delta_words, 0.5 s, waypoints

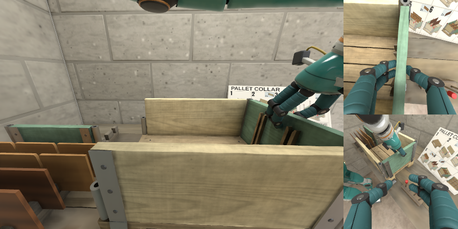R 446 -13 93, -57 64 51, 67 0 74, 34, tips 0 -26 146, 12 25 147, -12 25 147. L 268 109 254, -2 90 43, 100 3 -1, 13, tips 0 16 145, 12 -14 147, -12 -14 146. Base. Head 31 21. Camera 1077, 0 35 94, 100 0 0

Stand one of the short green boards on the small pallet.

R right 0 close 1t500500500i500500500m500500500 L down 2 tipaway 0 open 4t500503500i500498500m500498500
